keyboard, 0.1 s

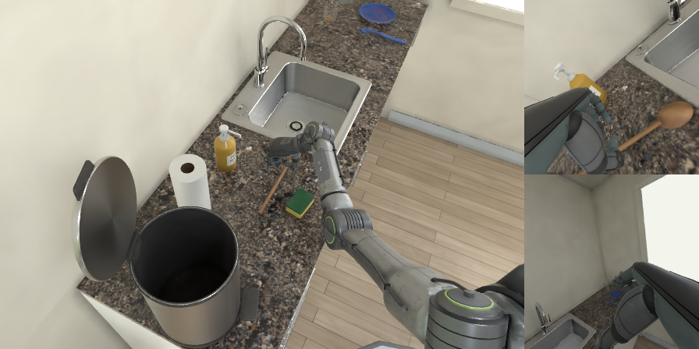R 880 558 971, -71 60 37, 18 -35 92, 114, tips 18 -13 147, 25 124 148, 5 125 149, -15 125 145, -33 123 122. L 104 1093 878, -4 100 -5, 89 1 -45, 17, tips 20 -32 128, 20 -80 130, 7 -52 88, -12 -48 79, -25 -46 71. Camera 1164, 3 80 60, 100 -4 0

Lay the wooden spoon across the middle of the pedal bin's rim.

L> d1 f13 w1 x1
